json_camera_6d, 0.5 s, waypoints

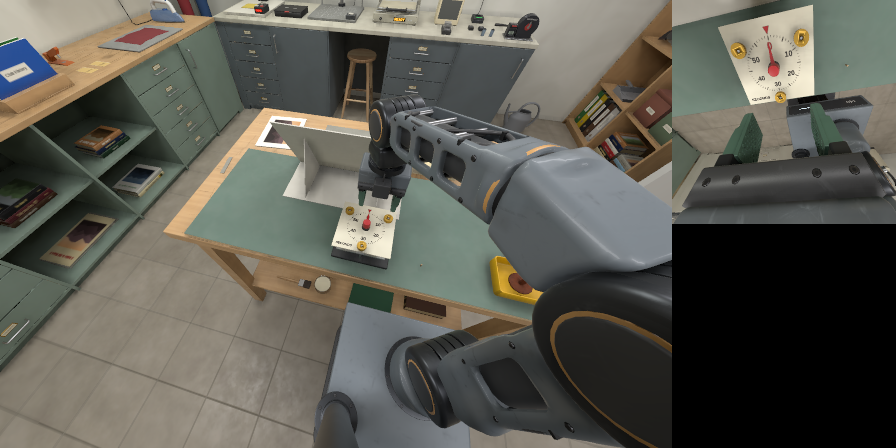R 96 -56 509, 1 56 83, 97 20 -14, 61. Camera 630, 0 -56 -83
{"arm": {"position": [0.096, -0.056, 0.509], "rotation": [0.245, -0.804, 0.541, 0.970, 0.200, -0.141], "gripper": 0.061}}

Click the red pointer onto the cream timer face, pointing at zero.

{"done": true}
